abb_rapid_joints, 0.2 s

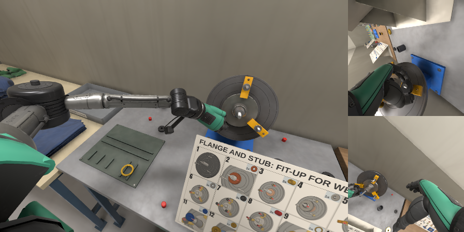R joints 125 36 -72 82 -95 105 -135, 473 -151 594, 0 0 -100, 100 0 0, 96, tips 15 -12 123, 21 106 124, 4 106 125, -13 107 122, -28 104 102. L joints 74 53 -87 109 56 -33 -62, 552 90 176, 87 1 -50, 19 92 34, 42, tips 15 -18 124, 24 -75 125, 6 -75 125, -10 -40 66, -21 -39 59. Torso joints 368. Base. Head 26 39. Camera 88 37 569, 68 33 -65, 43 -90 -1
T_ROB_R: MoveAbsJ [125.2,35.7,-72.3,81.5,-95.0,105.3,-135.2], vmax, fine, tool0;
T_ROB_R: g_MoveTo 96.0;
T_ROB_R: Set_thumb [14.9,-12.0,123.1];
T_ROB_R: Set_index [21.1,105.6,124.2];
T_ROB_R: Set_middle [3.9,106.3,125.3];
T_ROB_R: Set_ring [-12.5,106.7,121.6];
T_ROB_R: Set_little [-28.1,104.4,102.2];
T_ROB_L: MoveAbsJ [74.1,52.6,-87.2,109.2,55.8,-32.9,-62.1], vmax, fine, tool0;
T_ROB_L: g_MoveTo 41.8;
T_ROB_L: Set_thumb [15.4,-18.0,124.4];
T_ROB_L: Set_index [23.6,-74.8,125.3];
T_ROB_L: Set_middle [5.9,-75.0,125.1];
T_ROB_L: Set_ring [-9.7,-40.3,65.9];
T_ROB_L: Set_little [-21.3,-39.3,59.4];
Set_torso [367.7];
Set_base [0.0,0.0,0.0];
Set_head [25.6,39.2];

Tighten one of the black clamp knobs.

T_ROB_L: MoveAbsJ [77.2,51.1,-89.1,108.3,59.5,-36.9,-68.2], vmax, fine, tool0;
T_ROB_L: g_MoveTo 33.7;
T_ROB_L: Set_thumb [15.4,-23.6,124.3];
T_ROB_L: Set_index [23.5,-71.9,125.3];
T_ROB_L: Set_middle [5.9,-72.0,124.6];
T_ROB_L: Set_ring [-9.8,-40.4,65.9];
T_ROB_L: Set_little [-21.2,-39.3,59.5];
